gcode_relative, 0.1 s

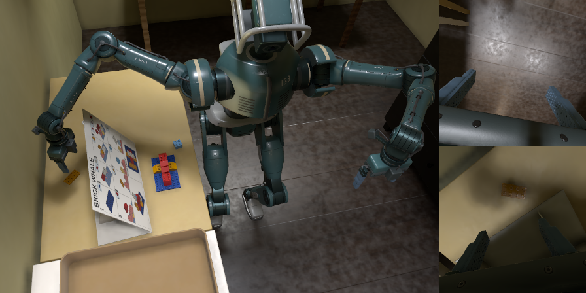R 81 -696 151, 0 1 -100, -94 33 0, 78. L 477 246 351, 0 0 -100, 0 100 0, 110. Base. Camera 929 -372 1292, -57 16 -81, 22 98 4

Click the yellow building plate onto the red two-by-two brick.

T1 G91 G1 X-7.4 Y-7.9 Z-23.9 A-0.1 B0.0 C-6.3 S77.6
